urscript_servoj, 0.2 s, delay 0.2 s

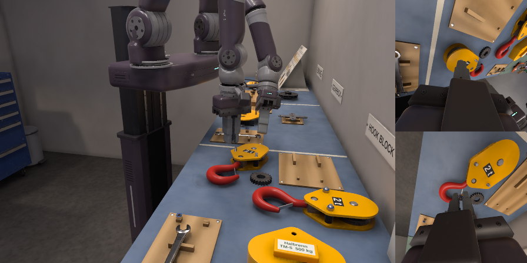R joints 1 24 36 117 -7 3 -137, 332 -194 1007, 1 -1 -100, 59 81 0, 12. L joints -21 3 92 60 77 26 -24, 370 -34 987, 10 -50 -86, 43 -76 50, 0. Torso joints 879. Base. Camera 636 -892 1301, -48 81 -34, 86 50 -2
servoj([0.0135, 0.4135, 0.6229, 2.0464, -0.1278, 0.0502, -2.3973]) # right
rq_move(223) # right
servoj([-0.3680, 0.0535, 1.6118, 1.0519, 1.3471, 0.4608, -0.4110]) # left
rq_move(255) # left
set_torso([0.879])
set_base([0.000, 0.000, 0.0000])

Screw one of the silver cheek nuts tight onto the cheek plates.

servoj([-0.2318, 0.3753, 0.7289, 1.9984, -0.2007, 0.0338, -2.3819]) # right
rq_move(255) # right
servoj([-0.2767, 0.0740, 1.6865, 1.0039, 1.5453, 0.6003, -0.9460]) # left
set_torso([0.880])
set_base([0.000, 0.000, 0.0001])
